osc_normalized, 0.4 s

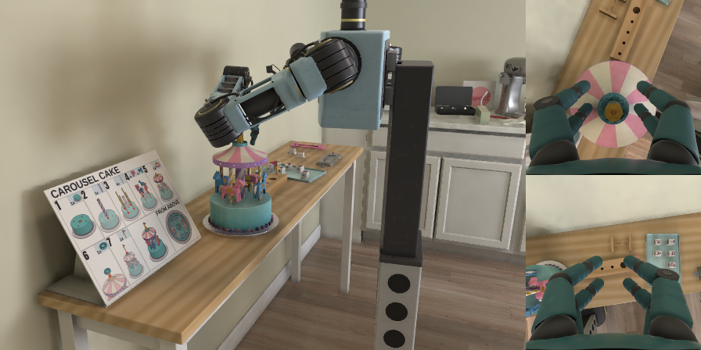R 383 -456 1194, 48 -13 -87, -26 -97 0, 27, tips 19 -22 131, 19 21 131, -19 22 131, -19 -22 131. L 401 -134 1146, 12 -45 -88, -97 -25 0, 61, tips 19 39 131, 19 -39 131, -19 -39 131, -19 39 131. Base. Camera -85 1294 1483, 27 -92 -29, -96 -28 0

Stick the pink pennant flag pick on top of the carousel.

[0.024, -0.136, -0.283, 0.002, 0.015, 0.216, 0.25, 0.000, -0.044, 0.000, 0.000, 0.052, 0.000, 0.000, 0.044, 0.000, 0.000, -0.045, 0.000, 0.005, 0.045, 0.251, 0.001, 0.002, 0.042, -0.10, 0.000, 0.000, 0.000, 0.000, 0.000, 0.000, 0.000, 0.000, 0.000, 0.000, 0.000, 0.000, 0.000, 0.000, 0.000]
